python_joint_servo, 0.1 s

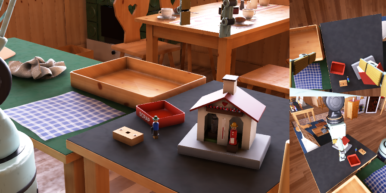R joints -2 19 107 1 54 2, 690 30 238, 0 1 -100, 0 -100 -1, 176. Torso joints 38. Base. Camera -128 -1005 517, 48 81 -35, 86 -51 0
arm.servo_j([-0.039, 0.331, 1.866, 0.013, 0.946, 0.032])
arm.gripper.move(0.176)
torso.move(0.038)
base.move(0.000, 0.000, 0.000)

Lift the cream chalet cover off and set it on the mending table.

arm.servo_j([-0.045, 0.331, 1.867, 0.000, 0.944, 0.045])
base.move(-0.013, 0.045, -0.105)
